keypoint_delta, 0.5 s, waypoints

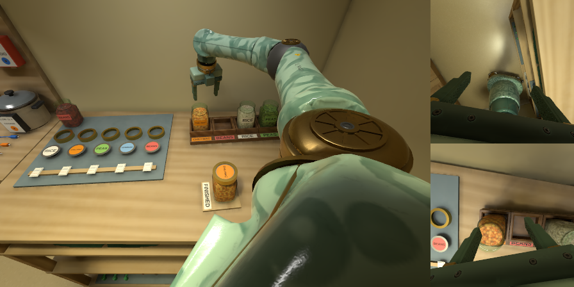R -40 403 692, -7 98 18, 93 -1 38, 79. L -527 394 58, 3 100 -2, 51 0 86, 110. Base. Head -59 45. Camera 580, 0 70 71, 100 0 0

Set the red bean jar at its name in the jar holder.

R500500500 L500500500 B526516500
